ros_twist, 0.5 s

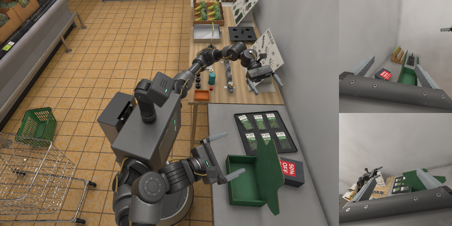R 398 -102 1380, 67 72 -18, 63 -68 -39, 110. L 509 350 1265, 57 -81 -12, -82 -56 -12, 110. Base. Camera 346 -426 1961, -26 56 -79, 93 36 -5

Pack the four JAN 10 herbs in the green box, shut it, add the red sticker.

right_twist: {linear: {x: 0.000, y: 0.000, z: 0.000}, angular: {x: 0.00, y: 0.00, z: 0.00}}
right_gripper: {position: 0.110}
left_twist: {linear: {x: -0.001, y: 0.001, z: 0.001}, angular: {x: 0.00, y: 0.00, z: 0.00}}
left_gripper: {position: 0.110}
cmd_vel: {linear: {x: -0.011, y: 0.000}, angular: {z: 0.157}}
